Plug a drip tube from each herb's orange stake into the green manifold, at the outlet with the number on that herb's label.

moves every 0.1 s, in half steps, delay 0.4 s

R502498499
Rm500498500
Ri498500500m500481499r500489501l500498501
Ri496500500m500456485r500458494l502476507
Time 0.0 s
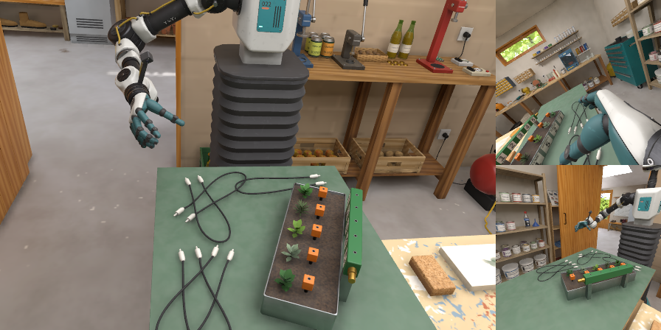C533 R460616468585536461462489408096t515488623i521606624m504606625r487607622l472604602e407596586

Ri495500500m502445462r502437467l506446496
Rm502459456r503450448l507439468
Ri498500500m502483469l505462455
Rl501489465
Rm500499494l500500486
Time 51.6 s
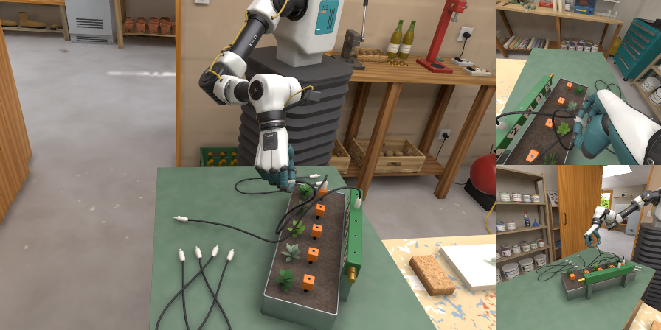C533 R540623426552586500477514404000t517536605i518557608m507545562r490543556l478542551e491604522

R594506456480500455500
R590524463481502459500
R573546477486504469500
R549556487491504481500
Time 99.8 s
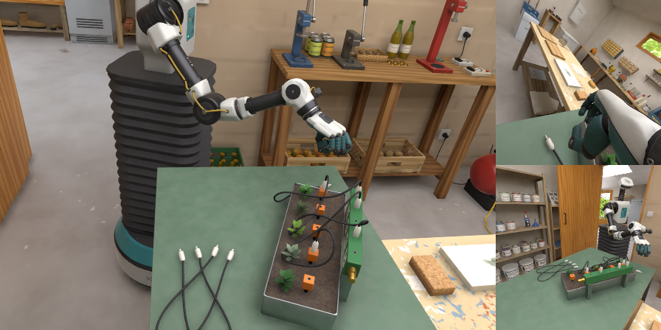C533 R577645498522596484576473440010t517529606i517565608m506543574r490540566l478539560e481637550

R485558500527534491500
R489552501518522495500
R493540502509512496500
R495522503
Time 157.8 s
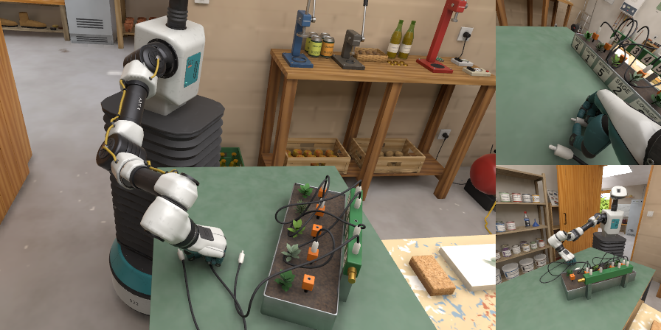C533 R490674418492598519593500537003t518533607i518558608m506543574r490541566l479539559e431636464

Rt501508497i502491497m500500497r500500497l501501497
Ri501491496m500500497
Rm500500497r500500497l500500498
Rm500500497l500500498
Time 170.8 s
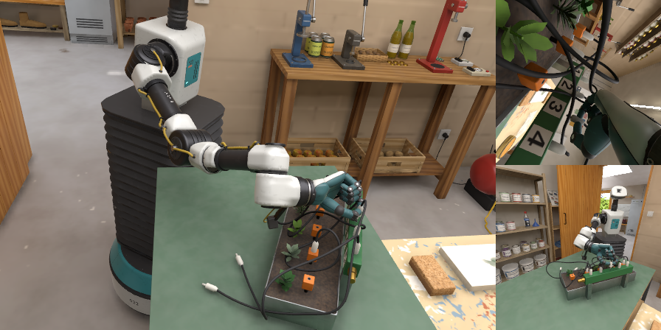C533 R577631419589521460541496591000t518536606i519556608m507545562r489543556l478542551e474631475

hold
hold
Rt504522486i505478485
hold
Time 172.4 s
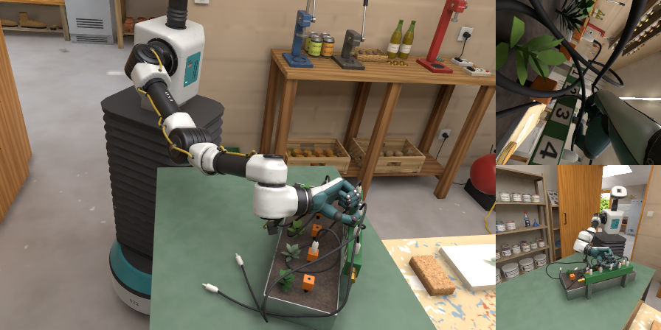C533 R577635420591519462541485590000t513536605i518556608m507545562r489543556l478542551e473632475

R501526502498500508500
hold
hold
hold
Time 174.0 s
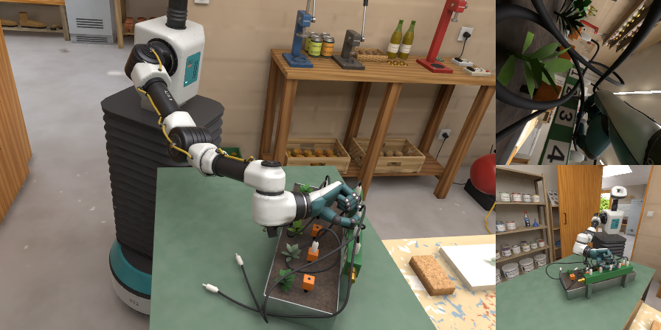C533 R577637419591521464540480589000t511537605i518556608m507545562r489543556l478542551e474630475

hold
hold
hold
R499514502492500506500
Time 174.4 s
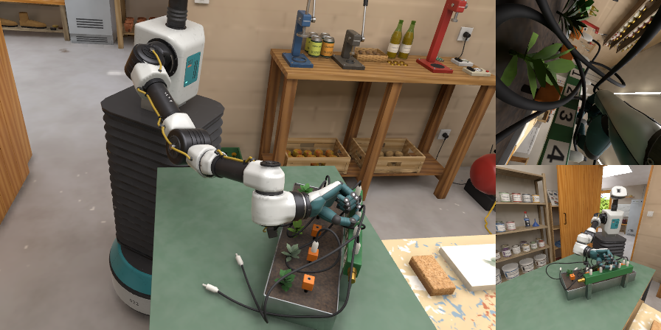C533 R577637419591520464540479589000t511537605i518556608m507545562r489543556l478542551e473631474

R499506502485500510500
R499500502483502510500
R499496502485502508500
R499496502
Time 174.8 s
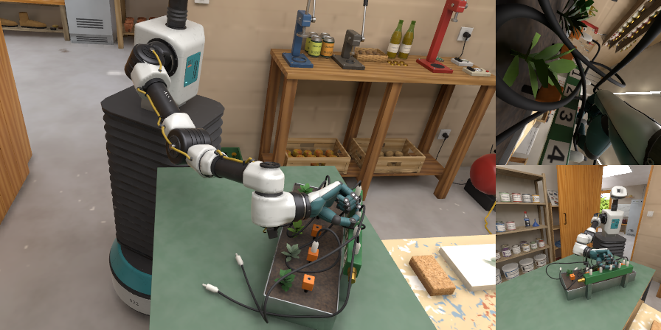C533 R577636419591520464540480589000t511537605i518556608m507545562r489543556l478542551e473631475

R499496502493500502500
hold
hold
R499500502i505478484
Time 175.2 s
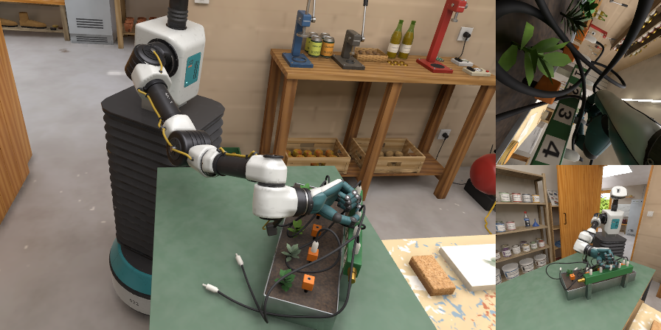C533 R577636419590522462541490591000t514536606i518556608m507545562r489543556l478542551e473632475

R499502502t505516491i504484489m500499503r500500502l501500501
Rt504504497i501498496m500498507r500499503l501498506
Rt503494500i499507499m500499506r501498508l501498505
Rt503492501i499509500m500499508r500498505l501498507
Rt502492502i499509501m500499504
Rt501494502i499507501m500499503r500500502l500500502
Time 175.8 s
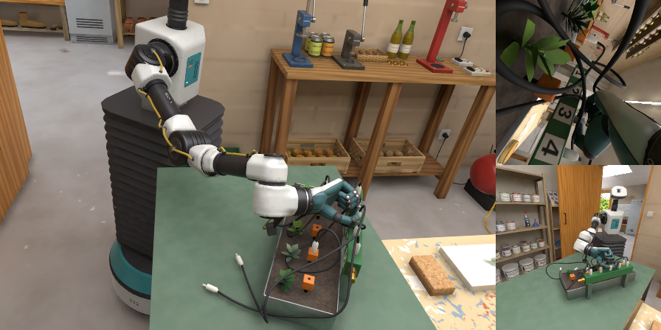C533 R577636419590521461541491591000t515536606i518556608m507545563r489543556l478542551e473632475

Ri499506501m499501502r500500502l500500501
Rt501496501r500500502
Rt501496501i499505501
Rr500499501
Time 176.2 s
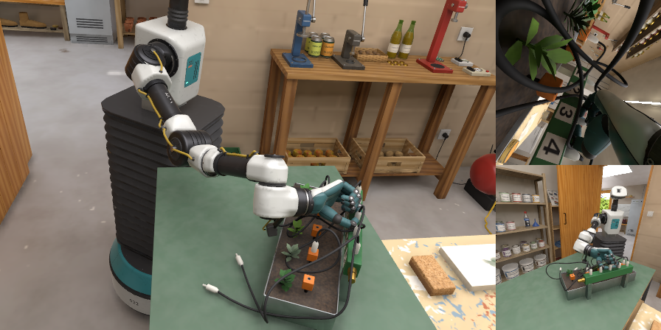C533 R577636419590521461541491591008t517530606i518563607m507542572r490541563l479539559e473632475

hold
hold
R496500507
R489498509
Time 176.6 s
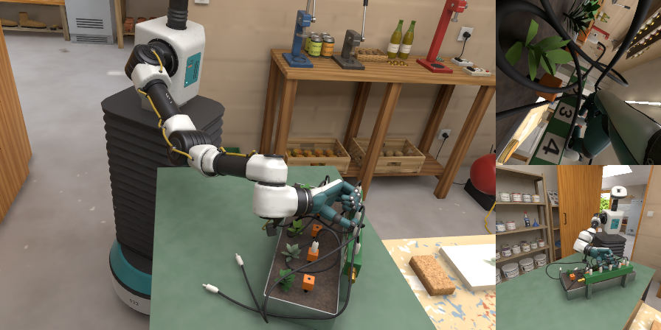C533 R577636419590521461541492591011t517528607i517566607m506543574r490541565l479539560e473632475

R480496513
R473490515t502498500i500503501
R470470516i500502501
R473444515500500500500t501500500
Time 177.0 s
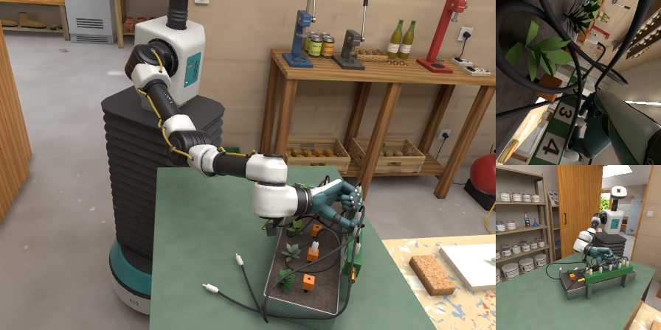C533 R577636419590521461541492591012t517528607i517566607m506543574r490540566l479539560e472634475

R463424520505498506500t500501500i500499501
R449418533508494515500t499502499i500499500
R430442547513492529500t499502499i500498499
R418472560518492539500i500498499
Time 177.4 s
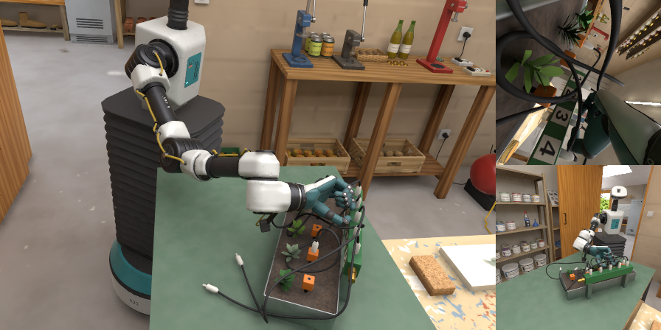C533 R573634421590522461541492591014t519526607i517568608m506543574r490540566l479539560e467638475

R412500566520494545500i500498499
R412510568520496547500
R413508571518496547500
R414502573518498547500
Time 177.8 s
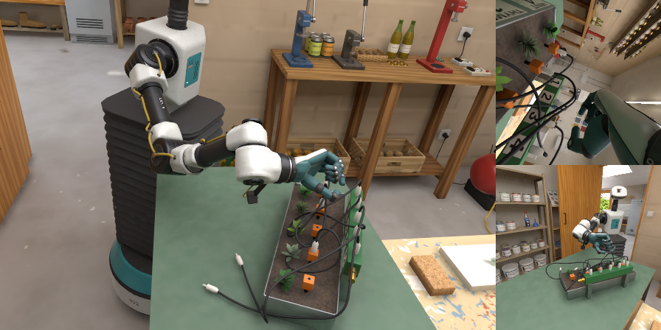C533 R563621427588532465539491592013t518528606i517567608m506543574r490540566l479539560e461638471

R416496574516502546500
R418494576516504544500
R418496576516504544500
R418500576516504544500
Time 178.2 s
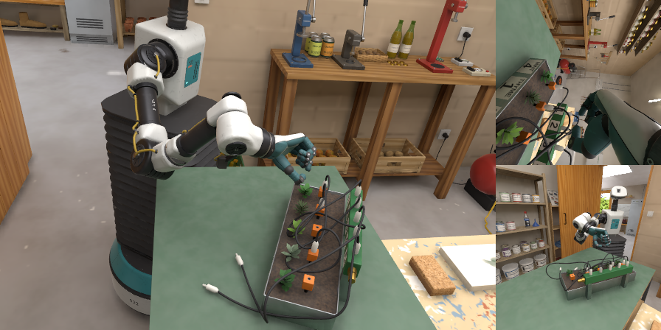C533 R543624443572565475540492591011t518528606i517566608m506543574r490540566l479539560e447638467

R418504574516506546500
R418506574515508548500
R418506574515508548500
R418508576515510548500
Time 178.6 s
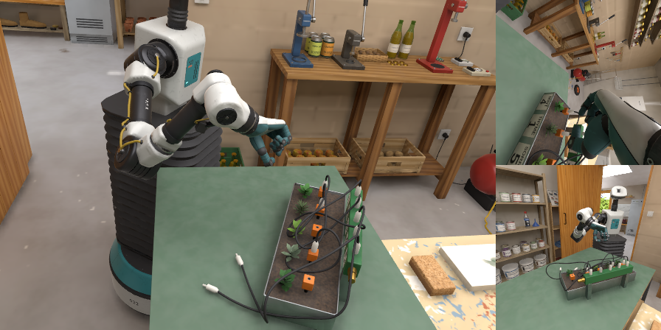C533 R528624456551583480544494590011t518528606i517566608m506543574r490540566l479539560e441636465

R418508576515510548500
R420508577513512548500
R428506571511512543500
R438504563510512538500
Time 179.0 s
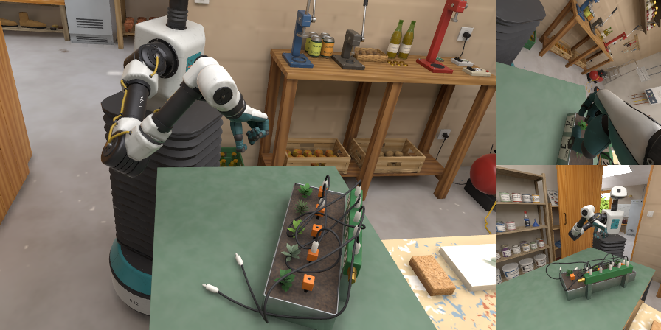C533 R508626472518598488550501586011t518528606i517566608m506543574r490540566l479539560e432631462

R453502549508510529500
R465502536507506521500
R479500523503504511500
hold
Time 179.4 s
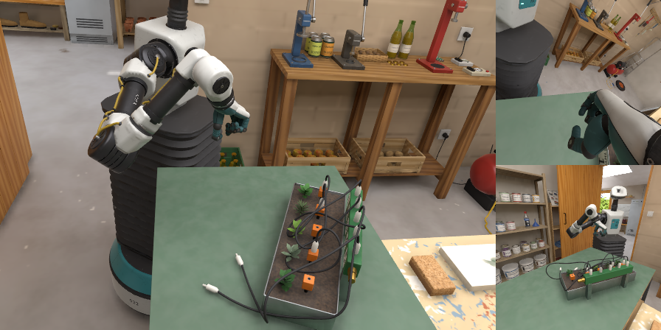C533 R492629486487599495556511582011t518528606i517566608m506543574r490540566l479539560e426628461

hold
hold
hold
hold
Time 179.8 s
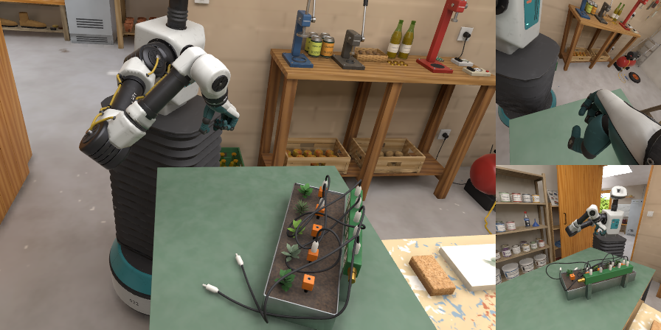C533 R485630492475597499558516580011t518528606i517566608m506543574r490540566l479539560e423626461

R501496502
hold
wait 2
R499494502
R499482502e501492502
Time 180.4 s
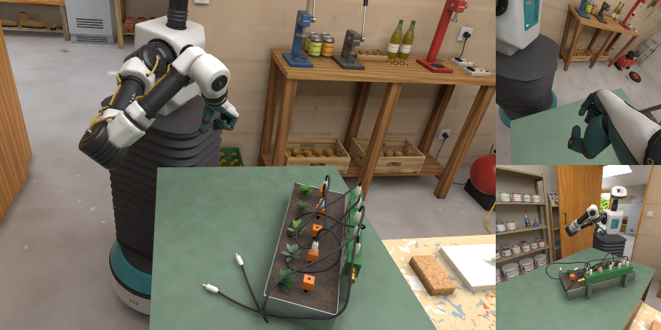C533 R485629493475597499558516580011t518528606i517566608m506543574r490540566l479539560e423626461

R499466504e505480504
R499450504e508470507
R499442504e510464507
R499446504e510466509
R501454502e506468508
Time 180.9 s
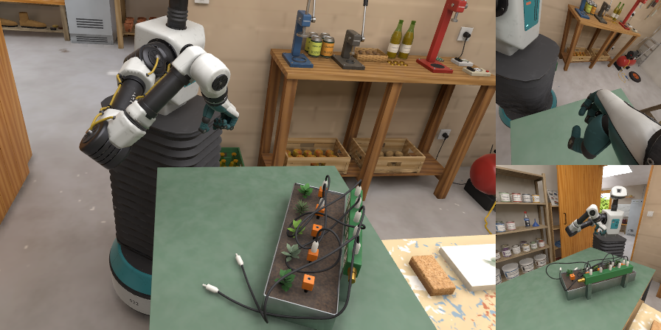C533 R485628492475597499558516580011t518528606i517566608m506543574r490540566l479539560e425625461

R501458502e502468509
R501460502e500466508
R499458504e498464508
R499460504e498464506
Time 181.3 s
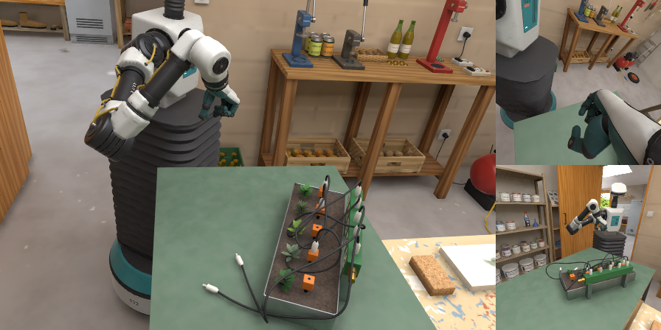C533 R485618493475597499558516580011t518528606i517566608m506543574r490540566l479539560e427620462

R499460502e496464505
R501470502e488466505
Re484474506
hold
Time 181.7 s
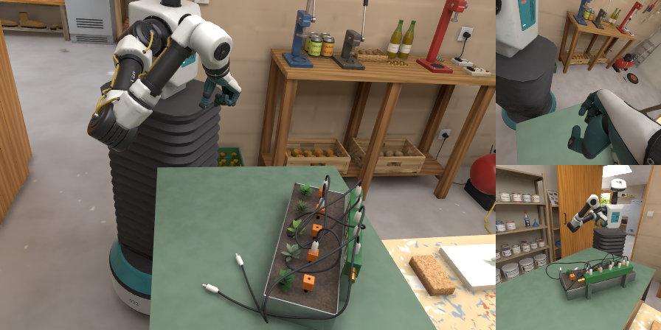C533 R485609493475597499558516580011t518528606i517566608m506543574r490540566l479539560e429612464

R499498504
hold
R501494502500500500500
hold
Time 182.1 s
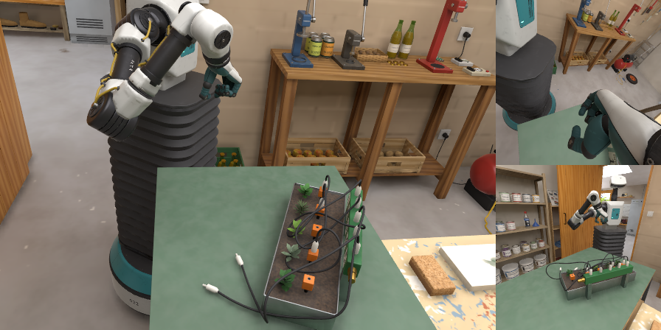C533 R485605492475597499558516580011t518528606i517566608m506543574r490540566l479539560e428607466

B498499501
B493496505
B485491510
B477487516
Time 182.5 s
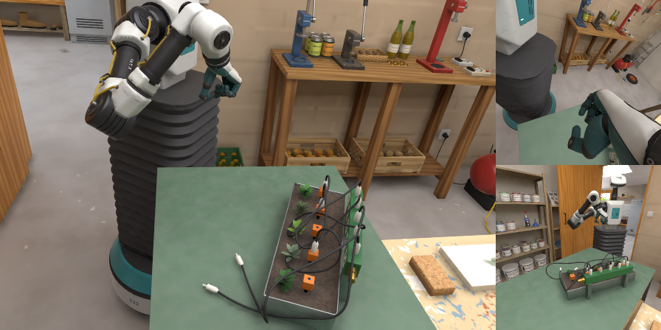C533 R485605492474597500558516580011t518528606i517566608m506543574r490540566l479539560e428608466

B471483520
B465479524
B461477527
B460476528
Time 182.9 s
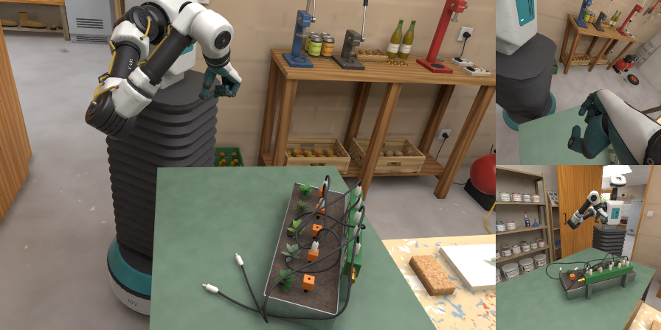C533 R483605493474597499556516581011t518528606i517566608m506543574r490540566l479539560e423607464

B460476528
B463478526
B466479524
B471482521
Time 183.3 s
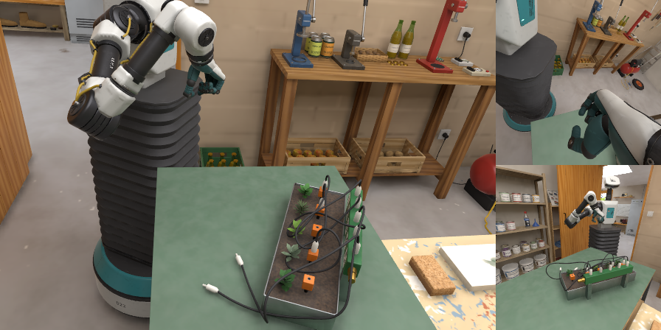C533 R471605494475597497550516585011t518528606i517566608m506543574r490540566l479539560e415607461

B477487516
B485492510
hold
B498497503
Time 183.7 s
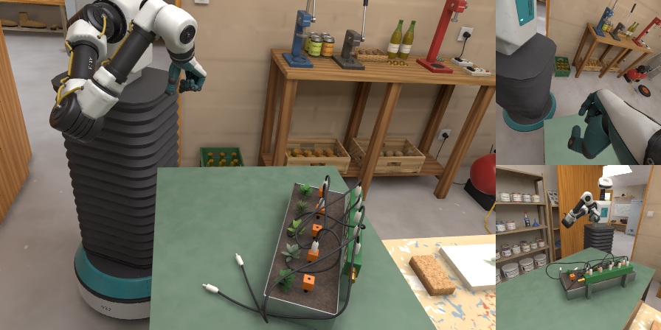C533 R459605495475597495543516589011t518528606i517566608m506543574r490540566l479539560e407608458

B497493505
B493487509
B490482513
B487477517
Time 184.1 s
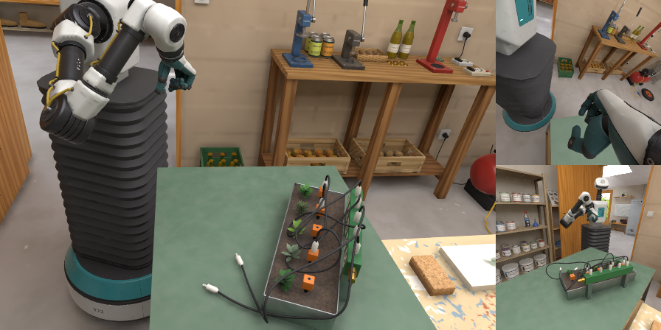C533 R455605495475597494541516590011t518528606i517566608m506543574r490540566l479539560e406608457

R494496500 B485473519
B483469522
B482465525
B482464527
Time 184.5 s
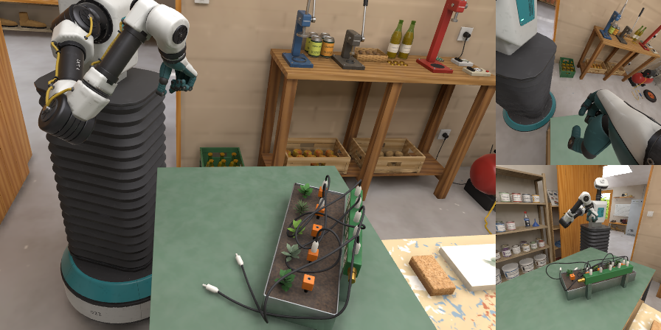C533 R454605492475597494538516591011t518528606i517566608m506543574r490540566l479539560e403607451

B481463527
B480461528
B479461528
B480463527
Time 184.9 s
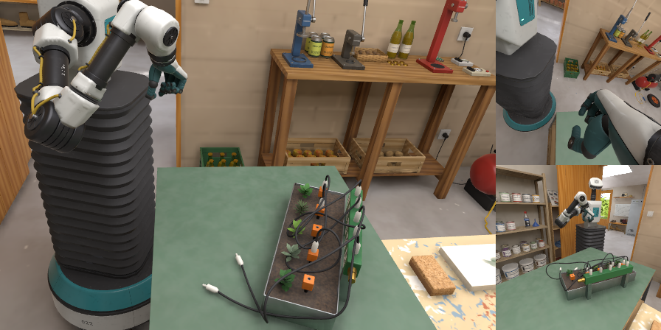C533 R449605484476597492531516594011t518528606i517566608m506543574r490540566l479539560e402607440

B481465525
B483468523
B485472521
B487476518
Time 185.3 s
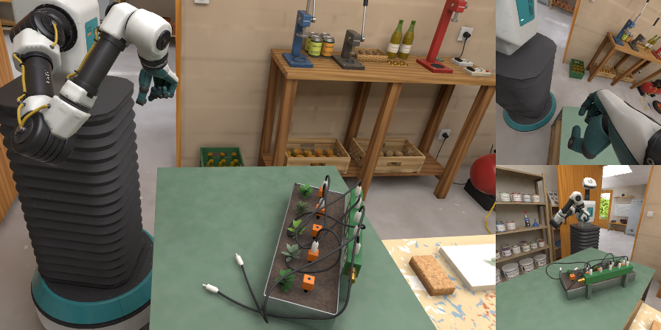C533 R445605476476597490524516596011t518528606i517566608m506543574r490540566l479539560e401607430

B490481514
B493486510
B495491506
B498496503
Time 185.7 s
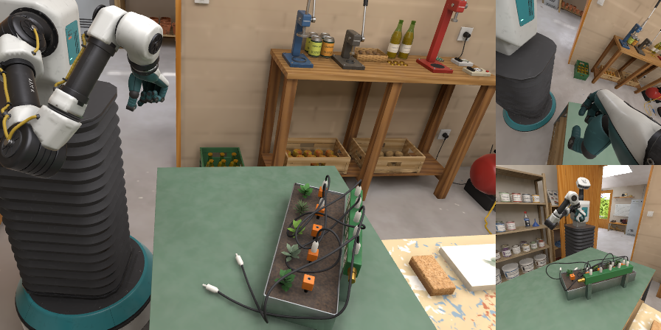C533 R441605467477597489517516597011t518528606i517566608m506543574r490540566l479539560e402608417

B500495503
B501489505
B500480510
B500472514
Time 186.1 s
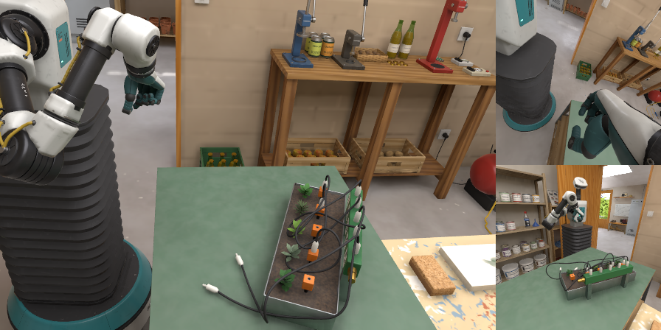C533 R440605464478597488514516598011t518528606i517566608m506543574r490540566l479539560e402608414

B501466517
B501460520
B501456523
B502453525
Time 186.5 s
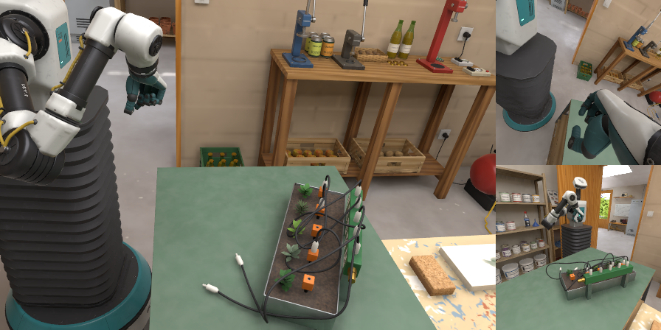C533 R442605461478597487512516598011t518528606i517566608m506543574r490540566l479539560e405607406

B502452526
B501451526
B501451525
B501453524
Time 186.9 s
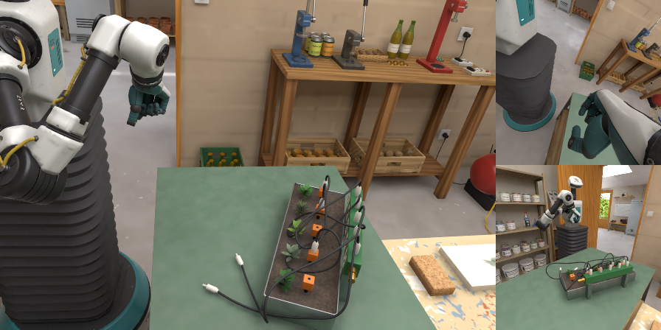C533 R447605447479597486506516599011t518528606i517566608m506543574r490540566l479539560e414607392

B501458522
B501462519
B501468516
B501475513
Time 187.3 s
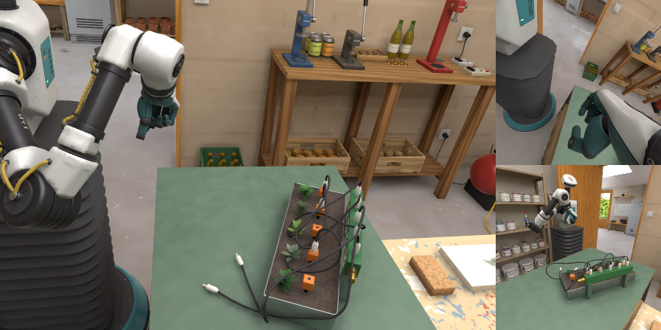C533 R455605433480597484498516599011t518528606i517566608m506543574r490540566l479539560e426607376

B500483509
B500491505
hold
hold
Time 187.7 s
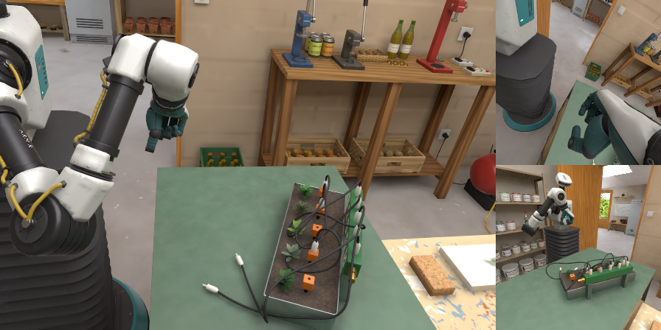C533 R461605423481597483493515599011t518528606i517566608m506543574r490540566l479539560e435608366

hold
hold
hold
R513514499504512501500
